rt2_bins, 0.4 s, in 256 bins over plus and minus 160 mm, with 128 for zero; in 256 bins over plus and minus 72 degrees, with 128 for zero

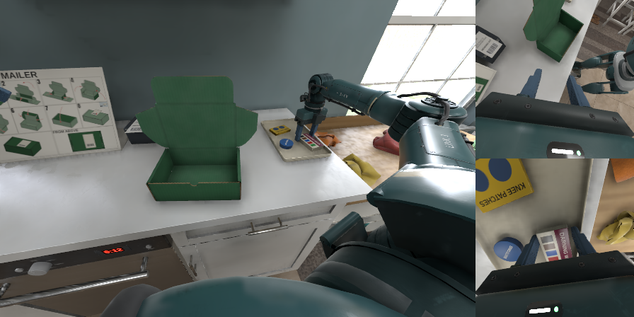R 458 -581 934, -1 0 -100, -15 -99 1, 63. L 511 165 1210, -8 -64 -76, -99 13 -1, 50. Base. Head -31 40. Camera 103 -43 1296, 66 -39 -64, -51 -86 0

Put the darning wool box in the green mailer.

0 128 128 128 128 128 128 152 128 128 128 128 128 128 139 128 128 128 128 128
